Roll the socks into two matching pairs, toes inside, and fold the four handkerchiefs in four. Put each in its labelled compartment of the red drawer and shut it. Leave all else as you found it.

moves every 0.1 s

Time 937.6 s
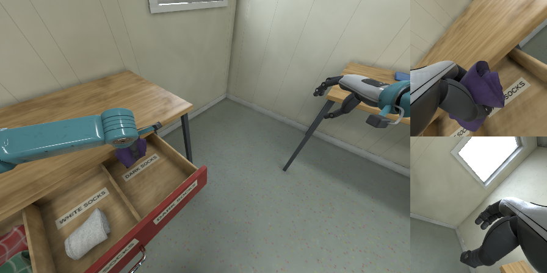C545 R587561347492586550486450585059t515510624i521584625m504584625e623569248 L433605336500600500573499431024t516470624i521432626m504432625e387551284 E500545

L500516500
L499514499
L500512500
L500512500
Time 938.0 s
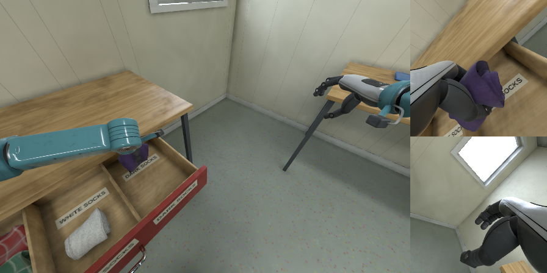C545 R587561347492586550486450585059t515510624i521584625m504584625e623569248 L433611336500600500573500431024t516470624i521432626m504432625e387555283 E500545

L500513499
L500514499
L501515499
L501515499e503504501
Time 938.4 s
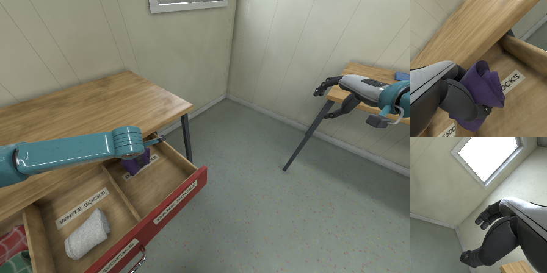C545 R587561347492586550486450585059t515510624i521584625m504584625e623569248 L433617335500600500572500431024t516470624i521432626m504432625e388557283 E500545

L502515498e503504501
L504515497e504506501
L505516495
L506515494
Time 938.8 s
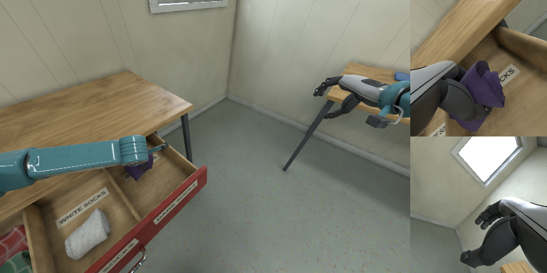C545 R587561348492586550486450585059t515510624i521584625m504584625e623569248 L435624334500600500572500431024t516470624i521432626m504432625e389560283 E500545

L508514493
L509512492
L509512491
L509511491
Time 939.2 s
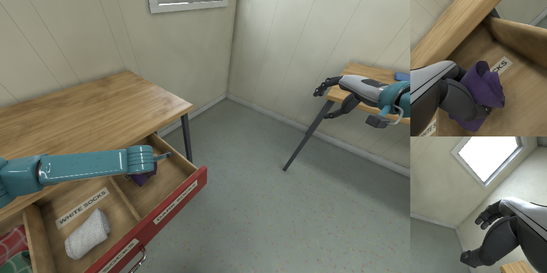C545 R587561348492587550486450585059t515510624i521584625m504584625e623569248 L438629331500600500572500431024t516470624i521432626m504432625e392564284 E500545

L510509491
L510509491
L509508492
L508507492
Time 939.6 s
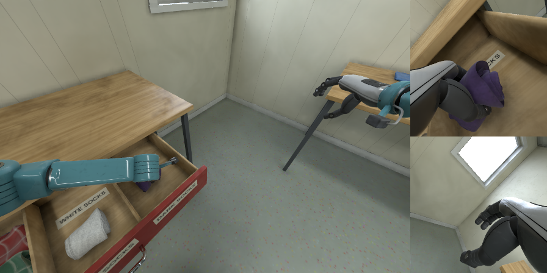C545 R587561348492586550486450585059t515510624i521584625m504584625e623569248 L442633327500600500572500431024t516470624i521432626m504432625e394567284 E500545

L508507492
L507506493
L506504495
hold
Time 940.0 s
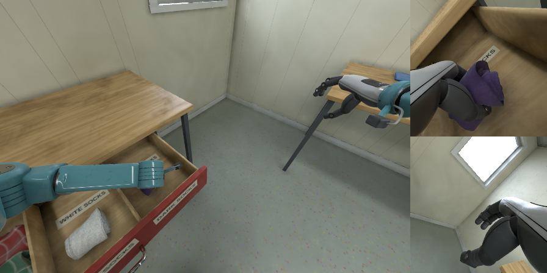C545 R587561348492586550486450585059t515510624i521584625m504584625e623569248 L445636324500600500572500431024t516470624i521432626m504432625e396569285 E500545

hold
hold
hold
L500501500e501497502
Lt499500500
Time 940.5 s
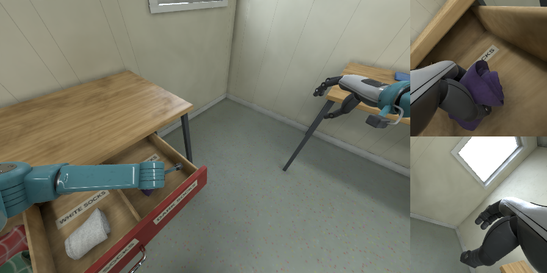C545 R587561348492586550486450585059t515510624i521584625m504584625e623569248 L445636324500600500572500431024t516470624i521432626m504432625e396569285 E500545

L500501500t500506500i500496500m500496500
Lt500505500i500499500m500499500
L500501500t500510500i500494500m500494500
L500501500t500504500i500499500m500499500
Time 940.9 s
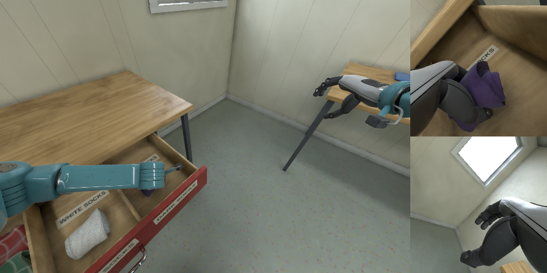C545 R587561348492586550486450585059t515510624i521584625m504584625e623569248 L445637324500600500572500431036t515478624i521428626m504428626e397569285 E500545

L500501500t500507500i500494500m500494500
Lt500510500i500490500m500491500
Lm500490500
hold
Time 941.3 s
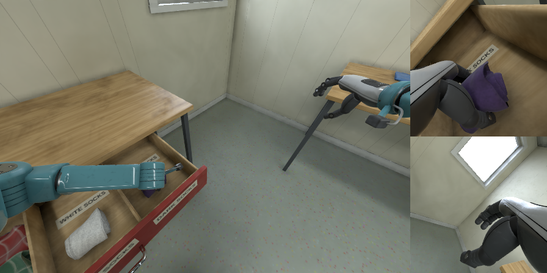C545 R587561348492586550486450585059t515510624i521584625m504584625e623569248 L445637324500600500572500431054t515488624i521418626m504418626e397569285 E500545

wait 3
Lt500502500i500498500m500498500
Lt500504500i500496500m500497500
hold
hold
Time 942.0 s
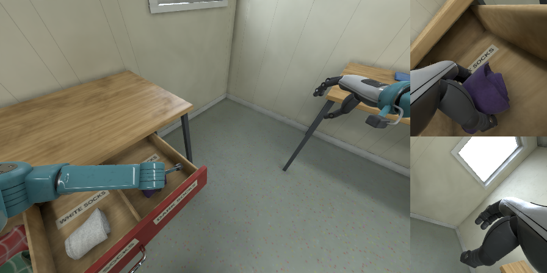C545 R587561348492586550486450585059t515510624i521584625m504584625e623569248 L445637324500600500572500431063t515492624i521414626m504414626e397569285 E500545

Lt500503500i500498500m500497500
Lt500504500i500496500m500496500
hold
hold
Lt500503500i500497500m500497500
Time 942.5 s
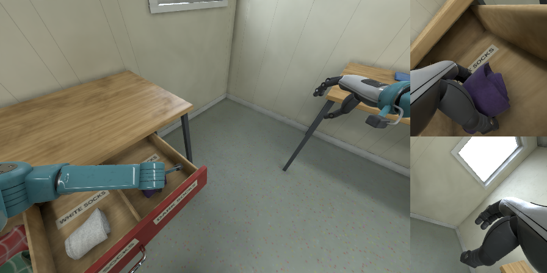C545 R587561348492586550486450585059t515510624i521584625m504584625e623569248 L445637324500600500572500431071t515496624i521410626m504410626e397569285 E500545

Lt500504500i500496500m500496500
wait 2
Lt500504500i500497500m500497500
Lt500504500i500497500m500496500
hold
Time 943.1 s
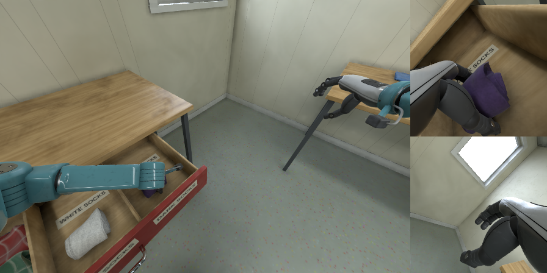C545 R587561348492586550486450585059t515510624i521584625m504584625e623569248 L445637324500600500572500431083t515502624i521404626m504405626e397569285 E500545

hold
Lt500503500i500497500m500496500
Lt500504500i500496500
hold
hold
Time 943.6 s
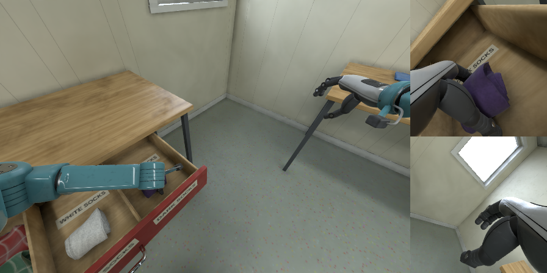C545 R587561348492586550486450585059t515510624i521584625m504584625e623569248 L445637324500600500572500431093t515507624i521399626m504400626e397569285 E500545

Lt500503499i500497499m500496499
Lm500496500
hold
hold
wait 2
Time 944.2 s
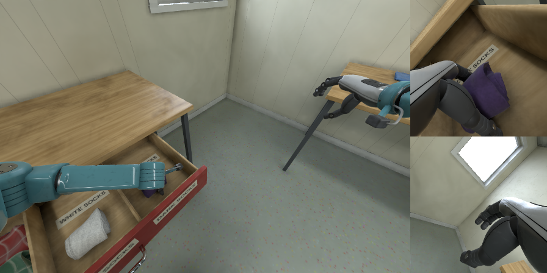C545 R587561348492586550486450585059t515510624i521584625m504584625e623569248 L445637324500600500572500431096t515510623i521396625m504396626e397569285 E500545

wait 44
Li500499500
Lt501503499i500496499m500496499
hold
Lm500497499
hold
Lt500501500
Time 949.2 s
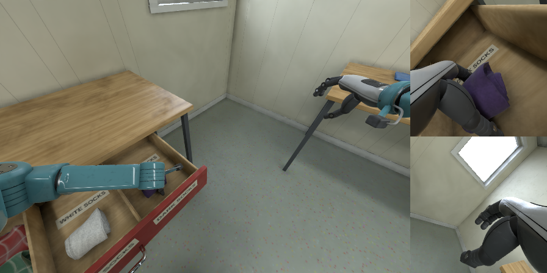C545 R587561348492586550486450585059t515510624i521584625m504584625e623569248 L445637324500600500572500431096t515513622i521394624m504392625e397569285 E500545

hold
hold
Lt500502499i500497498m500498499
Lt500504498i500496497m500496498
hold
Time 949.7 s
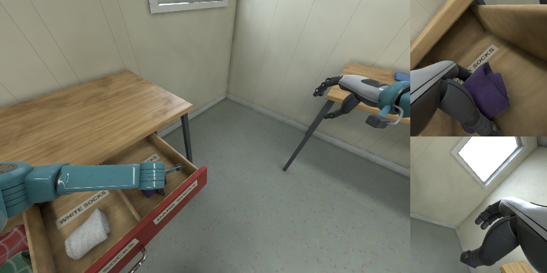C545 R587561348492586550486450585059t515510624i521584625m504584625e623569248 L445637324500600500572500431096t515516621i521394624m504390624e397569285 E500545

Lt500501499i500495497m500498499
hold
hold
hold
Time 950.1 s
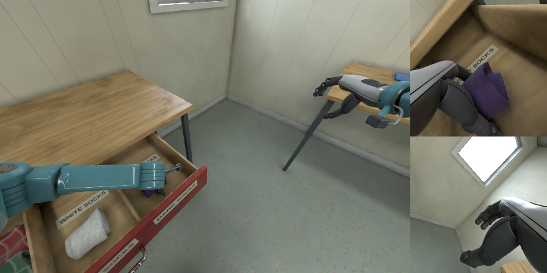C545 R587561348492586550486450585059t515510624i521584625m504584625e623569248 L445637324500600500572500431096t515516621i521393624m504388623e397569285 E500545

hold
Lt500502499i500495497m500499499
Lt500504498i500492496m500497498
Li500492496
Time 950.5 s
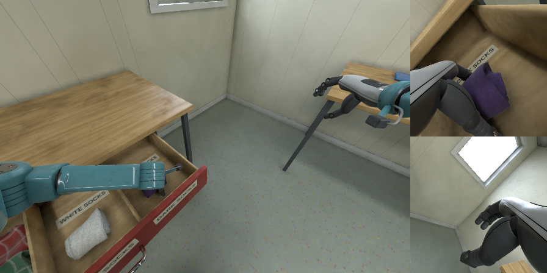C545 R587561348492586550486450585059t515510624i521584625m504584625e623569248 L445637324500600500572500431096t515519620i521391623m504387621e397569285 E500545

Li500493496
Lt500501499
Li501496497
Li501496497
Li501496497
Li500496497
Li500496497
Li500496497
Li500496497
Li500496497
Li500496497
Li500496497
Li500496497
hold
hold
Li501496497
Li501496497
hold
Li500496497
Li500496497
Li500496497
Li500496497
Li500496497
Li500496497
Li500496497
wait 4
Li501496497
Lt498503498i501494495m500496497
hold
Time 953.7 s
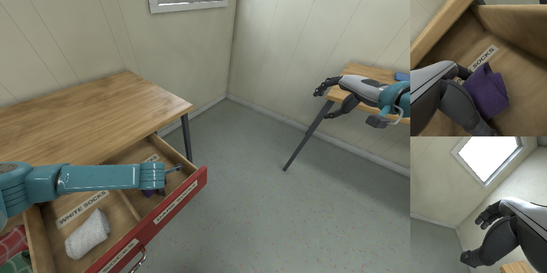C545 R587561348492586550486450585059t515510624i521584625m504584625e623569248 L445637324500600500572500431096t515521618i521386621m504385620e397569285 E500545

Lt498503498i500496496m500497498
Lt501502499
hold
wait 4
L500499500
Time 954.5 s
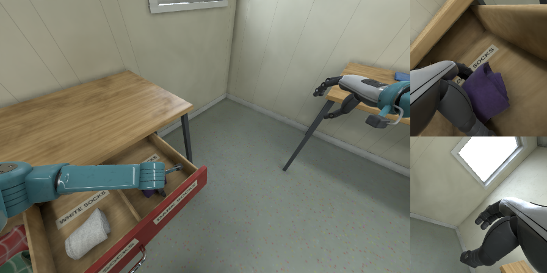C545 R587561348492586550486450585059t515510624i521584625m504584625e623569248 L445637324500600500572500431096t515524616i521383617m504382618e397569285 E500545

L500494500
L500487500
L500483500
L500480501
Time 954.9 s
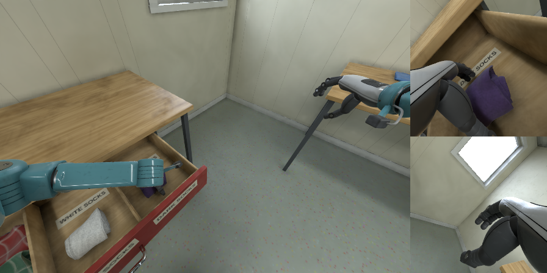C545 R587561348492586550486450585059t515510624i521584625m504584625e623570248 L445632324501600500572500431096t515524616i521383617m504382618e396567285 E500545

L500479500
L499477500
L499476500
L500476500e498487504
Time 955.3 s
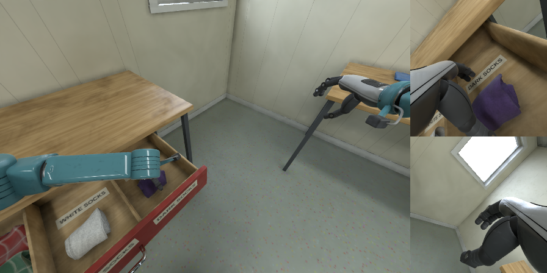C545 R587561348492586550486450585059t515510624i521584625m504584625e623570248 L445622324501600500572500431096t515524616i521383617m504382618e394564286 E500545

L499476501500500501500e498485505
L499477500e498483505
L498479499e497480504
L498480499e497477504
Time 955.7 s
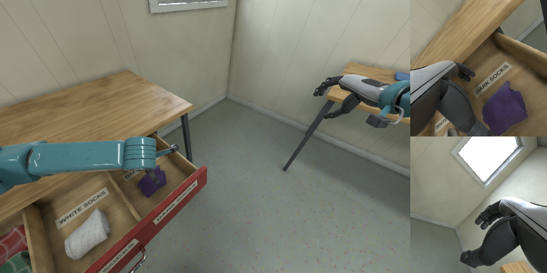C545 R587561347492586550486450585059t515510624i521584625m504584625e623569248 L445612324500600500572500431096t515524616i521383617m504382618e393556288 E500545

L498482499e498476504
L499485499e498480503
L499491499e499489501
hold
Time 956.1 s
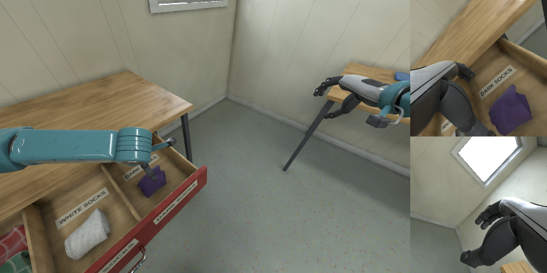C545 R587561347492586550486450585059t515510624i521584625m504584625e623569248 L444606323500600500572500431096t515524616i521383617m504382618e392548289 E500545

hold
L500500501
L500497501
L497486500501504501500e496483499
